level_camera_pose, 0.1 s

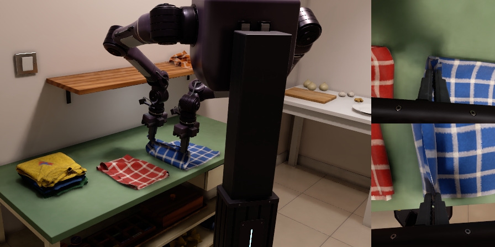R 19 626 1457, -7 99 7, 68 0 73, 3. L -129 626 1587, -15 98 14, 68 0 73, 3. Base. Camera 1492, 1 33 94, 100 -4 0
R505656614493599507568500573003 L468656647485598514568500573003 B500500500

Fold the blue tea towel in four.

R505656614493599507568500574000 L468656647485598514568500573000 B529454499
